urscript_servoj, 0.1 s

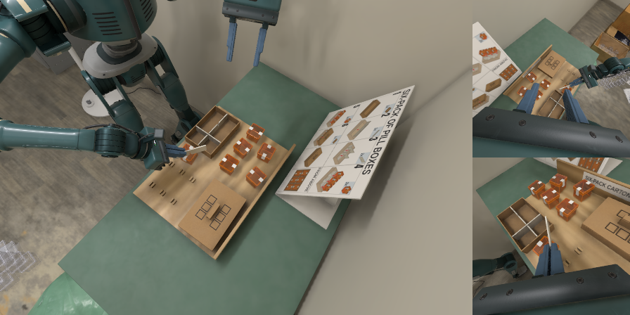R joints 91 57 -105 107 -74 35 -28, 494 -129 95, 28 65 -71, 92 -39 0, 2. L joints 90 25 -47 87 -97 94 5, 539 54 376, 37 -52 -77, -81 -58 0, 48. Torso joints 381. Camera 807 -271 739, -26 35 -90, 70 71 8
servoj([1.5882, 0.9869, -1.8281, 1.8692, -1.2864, 0.6040, -0.4955]) # right
rq_move(250) # right
servoj([1.5731, 0.4285, -0.8150, 1.5114, -1.6944, 1.6328, 0.0814]) # left
rq_move(144) # left
set_torso([0.381])

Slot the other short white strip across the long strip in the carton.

servoj([1.6703, 0.9407, -1.9410, 1.9907, -1.6761, 0.4945, 0.0532]) # right
rq_move(255) # right
